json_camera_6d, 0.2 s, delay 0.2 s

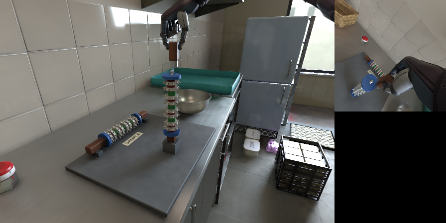R 17 -177 497, 1 92 40, -95 -11 28, 11, tips 13 23 104, 13 54 105, 6 38 53, -9 35 47, -18 35 43. Base. Camera 372, -1 -92 -40
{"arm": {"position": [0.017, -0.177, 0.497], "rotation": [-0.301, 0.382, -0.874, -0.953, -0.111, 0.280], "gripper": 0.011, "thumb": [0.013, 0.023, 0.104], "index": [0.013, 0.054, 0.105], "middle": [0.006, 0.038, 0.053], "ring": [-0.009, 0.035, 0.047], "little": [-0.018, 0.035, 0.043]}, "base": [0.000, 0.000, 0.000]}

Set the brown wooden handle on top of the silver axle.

{"arm": {"position": [0.017, -0.177, 0.496], "rotation": [-0.302, 0.382, -0.873, -0.953, -0.112, 0.280], "gripper": 0.000, "thumb": [0.015, 0.037, 0.100], "index": [0.015, 0.040, 0.101], "middle": [0.006, 0.038, 0.053], "ring": [-0.009, 0.036, 0.047], "little": [-0.018, 0.035, 0.043]}, "base": [0.000, 0.000, 0.000]}
